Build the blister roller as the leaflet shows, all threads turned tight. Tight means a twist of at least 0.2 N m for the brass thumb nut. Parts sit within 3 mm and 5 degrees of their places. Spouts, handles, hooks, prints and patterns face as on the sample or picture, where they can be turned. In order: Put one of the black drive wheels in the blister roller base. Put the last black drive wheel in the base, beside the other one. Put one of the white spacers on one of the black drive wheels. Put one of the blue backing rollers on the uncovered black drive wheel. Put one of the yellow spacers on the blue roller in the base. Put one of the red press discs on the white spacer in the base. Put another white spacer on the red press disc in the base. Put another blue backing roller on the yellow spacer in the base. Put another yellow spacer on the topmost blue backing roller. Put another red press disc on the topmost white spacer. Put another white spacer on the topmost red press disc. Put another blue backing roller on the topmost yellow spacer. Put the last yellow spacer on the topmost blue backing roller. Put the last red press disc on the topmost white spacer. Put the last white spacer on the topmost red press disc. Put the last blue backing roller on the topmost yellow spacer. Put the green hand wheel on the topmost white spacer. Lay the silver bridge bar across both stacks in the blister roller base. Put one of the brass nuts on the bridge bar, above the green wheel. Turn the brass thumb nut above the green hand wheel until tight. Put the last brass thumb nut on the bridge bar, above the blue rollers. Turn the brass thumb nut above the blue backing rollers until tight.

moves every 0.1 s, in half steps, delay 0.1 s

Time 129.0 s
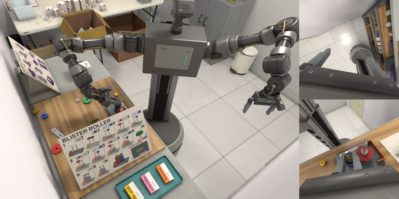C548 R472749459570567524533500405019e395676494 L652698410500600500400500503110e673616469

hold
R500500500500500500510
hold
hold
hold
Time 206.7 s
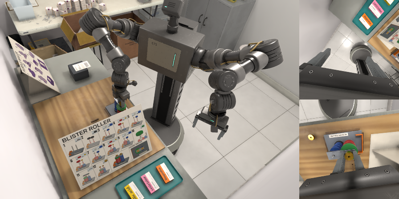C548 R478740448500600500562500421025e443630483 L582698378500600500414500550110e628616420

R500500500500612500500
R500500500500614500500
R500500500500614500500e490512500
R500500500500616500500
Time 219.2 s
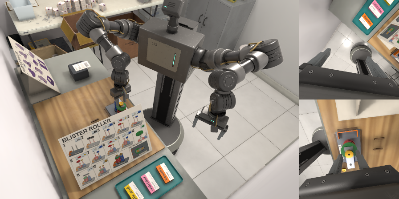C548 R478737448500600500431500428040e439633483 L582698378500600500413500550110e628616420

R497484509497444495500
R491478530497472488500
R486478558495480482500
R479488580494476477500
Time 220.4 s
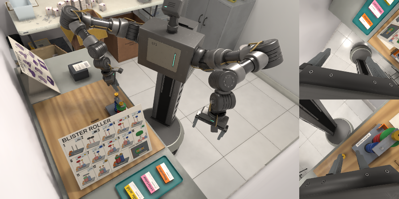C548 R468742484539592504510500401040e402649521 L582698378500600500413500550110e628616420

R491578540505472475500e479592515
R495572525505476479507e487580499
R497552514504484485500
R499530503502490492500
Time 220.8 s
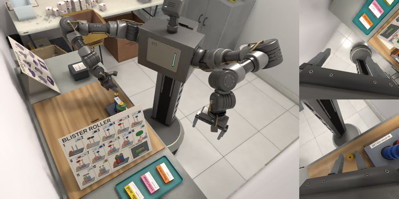C548 R466757493552584516529500404035e397668526 L582698378500600500413500550110e628616420

R500512500
hold
R500500500
hold
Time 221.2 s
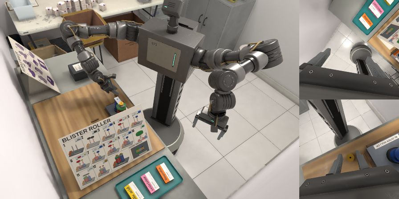C548 R466761493555582519533500406040e397672525 L582698378500600500414500550110e628616420

hold
hold
R500508500
R500518500
R500526500
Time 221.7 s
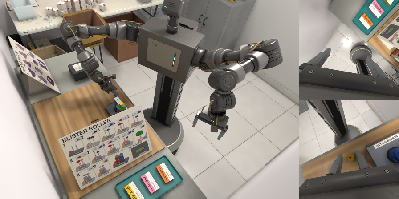C548 R466762493554582519533500406040e397672525 L582698378500600500414500550110e628616420

R500528500
R501522502
R501516502
R500508500501500502500
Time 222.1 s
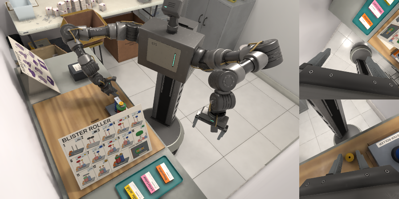C548 R466767493555582519533500406040e397675523 L582698378500600500414500550110e628616420

hold
hold
R500500500500500500460
hold
hold
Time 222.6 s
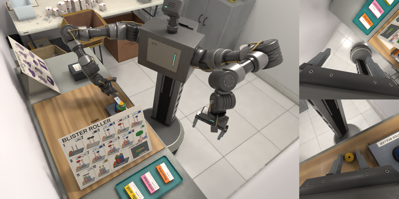C548 R466768493554582519533500406040e397676522 L582698378500600500413500550110e628616420

hold
hold
hold
R500498500
R500488500
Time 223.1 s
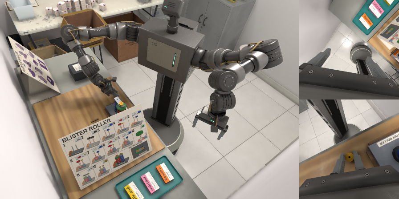C548 R466768493554582519533500406026e397676522 L582698378500600500413500550110e628616420

R500472500
R502448489
R504428478
R509418460e509442484
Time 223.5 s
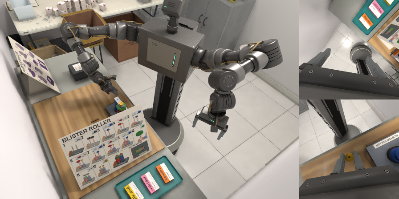C548 R466763493554582519533500405026e397673524 L582698378500600500413500550110e628616420

R509416446e515442475
R511420432e522446461
R512426426e524454457
R514434421e530458448
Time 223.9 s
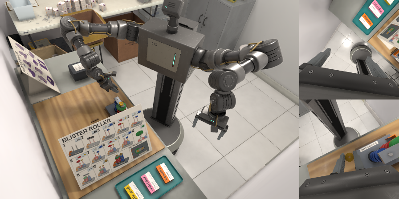C548 R468745481554582519533500406026e400662519 L582698378500600500413500550110e628617420

R514442418e532464447
R514454418e533470446
R515470427
R510492447
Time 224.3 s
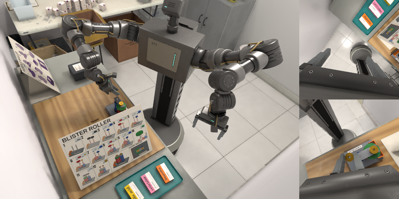C548 R471735467554582519533500406026e406654509 L582698378500600500414500550110e628616420

R506508469
R500512490
R499506498
hold
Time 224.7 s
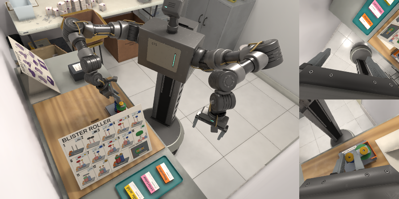C548 R472735459554582519533501406026e410654502 L582698378500600500413500550110e628616420

hold
hold
R500502500
R501506502
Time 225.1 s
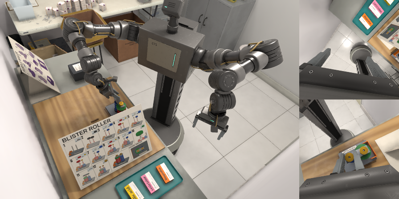C548 R472735459554582519533500406026e410654502 L582698378500600500414500550110e628616420

R501508502
R501508502
R500506500
R500508500
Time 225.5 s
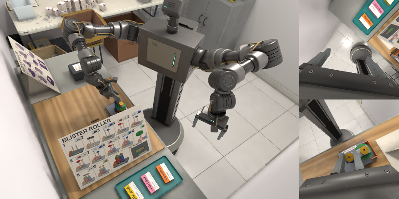C548 R472736459554582519533500406026e410655502 L582698378500600500413500550110e628616420

R500508500
R500510500
hold
hold
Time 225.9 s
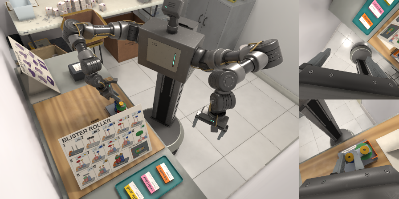C548 R472738459554582519533500406026e410656502 L582698378500600500413500550110e628616420

hold
R500502500500502500510
hold
hold
hold
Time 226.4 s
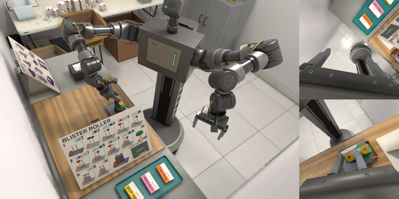C548 R472738459554582519532500405034e410657502 L582698378500600500414500550110e628616420

hold
R500498500498500504500
R500498500495500511500
R500498500492498520500
R498500501490500528500
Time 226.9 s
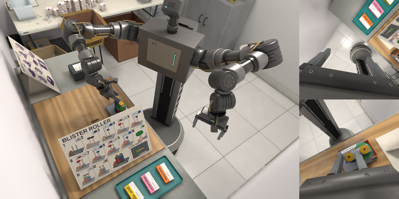C548 R472738459552584517532500405036e410656502 L582698378500600500413500550110e628616420

R497500499489500534500
R496500498489500537500
R496502498488500540500
R496504498487500538500
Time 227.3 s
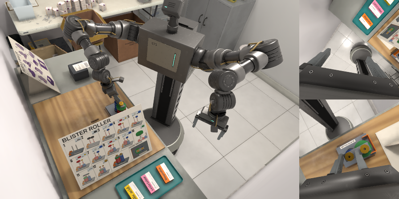C548 R472738459533594511533500405036e414649499 L582698378500600500413500550110e628616420

R497504499488500535500
R496504501489500534500
R496502501492500527500
R497502499495500518500
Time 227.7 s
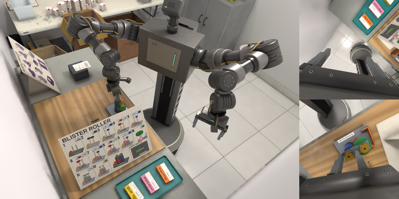C548 R471739459511599503532500405036e423642492 L582698378500600500413500550110e628616420

hold
hold
hold
hold
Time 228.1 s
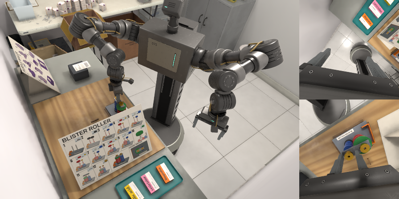C548 R471739458500600500532500405036e426640490 L582698378500600500413500550110e628616420

R500500500500500500464
hold
hold
hold
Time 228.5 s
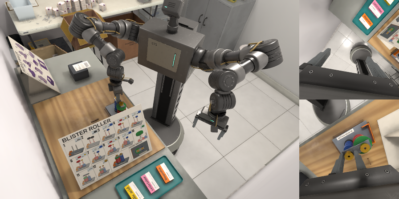C548 R471739458500600500532500405026e426640490 L582698378500600500414500550110e628616420

R500500500500506500500e504494499
R500500500500544500500e504494499
R500500500500584500500
R500500500500610500500
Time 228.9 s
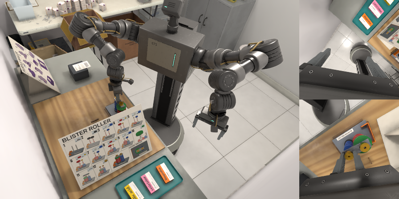C548 R471739458500600500523500403026e427639490 L582698378500600500413500550110e628616420

R500500500500614500500
R502500499500614500500
R502500499500614500500e499504498
R502500499500616500500
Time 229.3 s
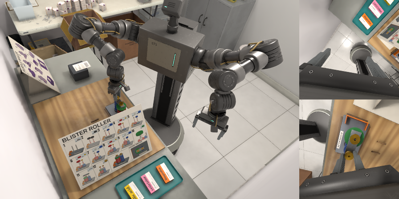C548 R471739459500600500449500414026e426641490 L582698378500600500414500550110e628616420

R502500499500616500500
R500500500500614500500
R500500500500614500500e500502500
R500500500500616500500
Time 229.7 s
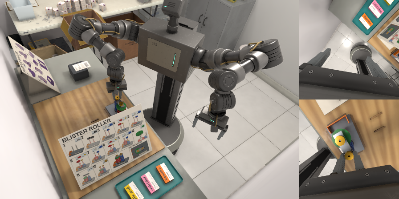C548 R471739459500600500406500467026e425643489 L582698378500600500414500550110e628616420

R500500500500614500500
R500500500500614500500
R500500500500616500500
R500500500500616500500e499504498
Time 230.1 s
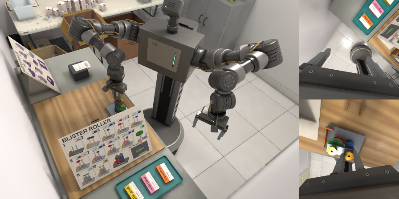C548 R471739459500600500414500552026e424644489 L582698378500600500413500550110e628616420

R500500500500614500500
R500500500500616500500
R500500500500614500500e497506499
R500500500500614500500
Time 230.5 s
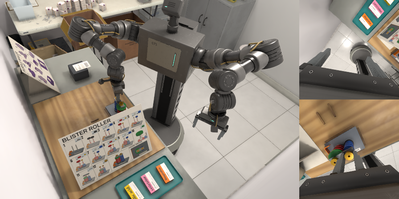C548 R471739459500600500478500597026e424645489 L582698378500600500413500550110e628616420

R500502500500614500500
R500502500500616500500e497506499
R500502500500616500500
R500502500500614500500
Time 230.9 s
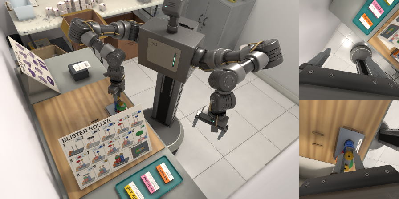C548 R471739458500600500553500584025e423647489 L582698378500600500413500550110e628616420

R500502500500616500500e496506501
R500502500500614500500
R500502500500608500500
R500502500500572500500
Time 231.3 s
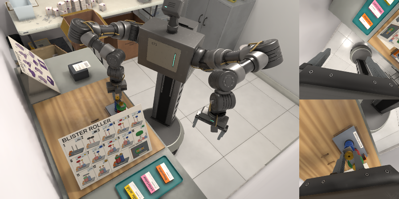C548 R471739458500600500595500531025e423648489 L582698378500600500414500550110e628616420

hold
hold
hold
R500502500500500500510
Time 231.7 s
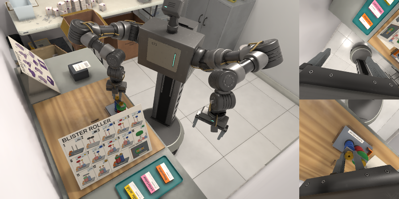C548 R471739458500600500599500490025e423649489 L582698378500600500414500550110e628616420

hold
hold
hold
R501498502500476500500
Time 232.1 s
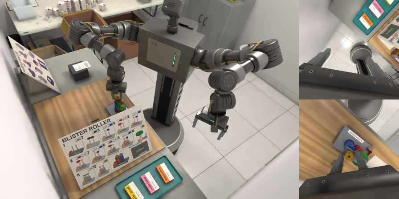C548 R471740458500600500599500490035e423649489 L582698378500600500413500550110e628616420

R501498502500434500500e501490502
R500498500500400500500
R500500500500388500500
R500500500500386500500e501492502
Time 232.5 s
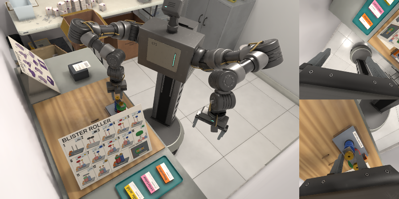C548 R471740458500600500596500527035e423648489 L582698378500600500413500550110e628616420

R500500500500386500500
R500500500500386500500
R500500500500386500500e501494502
R500500500500386500500
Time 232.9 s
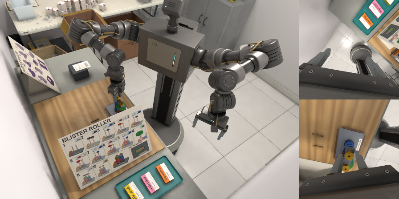C548 R471740458500600500540500592035e423647489 L582698378500600500413500550110e628616420

R500500500500386500500
R500500500500386500500e503492501
R498500501500386500500
R498498501500386500500
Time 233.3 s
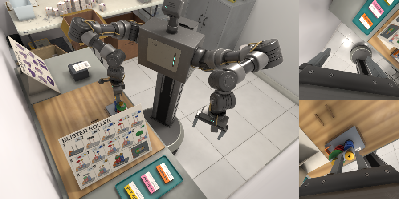C548 R471740458500600500464500593035e424646489 L582698378500600500413500550110e628616420

R501500502500386500500e499492503
R500500500499386498500
R500500500500386500500e506488501
R500500500500386500500
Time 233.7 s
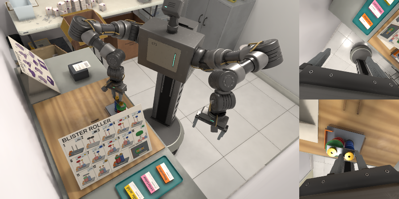C548 R471740458500600500409500540035e424644489 L582698378500600500414500550110e628616420

R500500500500386500500
R500500500500386500500
R500500500500386500500e503492501
R500500500500386500500
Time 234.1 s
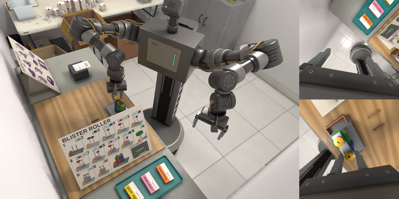C548 R471740458500600500404500473035e425643489 L582698378500600500413500550110e628616420

R501500502500384500500
R501500502500386500500e504490502
R500498500500386500500
R500498500500386500500
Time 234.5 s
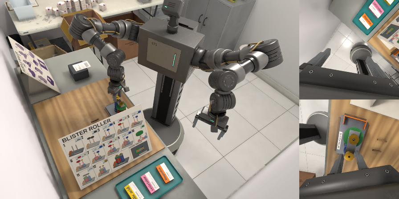C548 R471740458500600500460500409035e426641489 L582698378500600500414500550110e628616420

R500500500500386500500
R498500501500386500500e503492501
R498500501500386500500
R500500500500408500500
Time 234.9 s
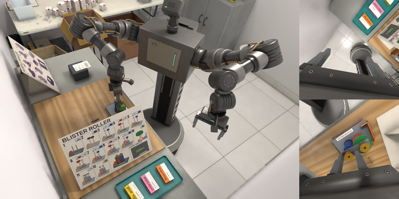C548 R471740458500600500536500407035e427640489 L582698378500600500413500550110e628616420

R501500502502450499500
R500500500
hold
R500500500500500500464
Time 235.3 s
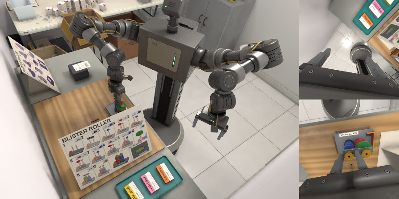C548 R471740458500600500563500423035e427640489 L582698378500600500414500550110e628616420

hold
hold
hold
hold
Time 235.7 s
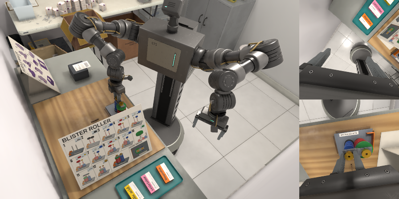C548 R471740458500600500563500423026e427640489 L582698378500600500413500550110e628616420

hold
R500500500500524500500
R500500500500566500500e501498502
R500500500500598500500
R500500500500610500500
